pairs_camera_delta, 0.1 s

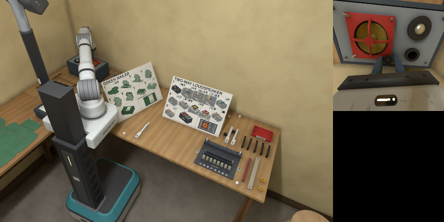R -635 -452 2015, -5 74 67, -94 -26 21, 31. Base. Camera 2012, 5 -73 -68

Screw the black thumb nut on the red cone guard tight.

position x=+0 y=+0 z=-1 rotation rx=+1.0 ry=-15.1 rz=-14.1 | base forward=+0 left=+0 turn_left=+0.0
